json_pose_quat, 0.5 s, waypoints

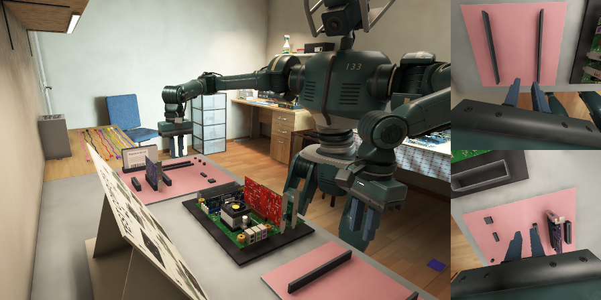R 451 -396 141, -1 0 -100, 96 -29 -1, 17. L 476 229 130, -1 1 -100, -52 -85 0, 24. Base. Camera 1000 319 443, -71 -63 -31, -66 75 1
{"right": {"position": [0.451, -0.396, 0.141], "rotation": [0.004, -0.802, -0.597, 0.001], "gripper": 0.017}, "left": {"position": [0.476, 0.229, 0.130], "rotation": [0.002, -0.962, 0.271, 0.004], "gripper": 0.024}, "base": [0.000, 0.000, 0.000]}

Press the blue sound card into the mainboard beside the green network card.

{"right": {"position": [0.457, -0.457, 0.137], "rotation": [0.002, -0.802, -0.597, -0.007]}, "left": {"position": [0.476, 0.228, 0.131], "rotation": [-0.001, -0.961, 0.276, 0.002]}}
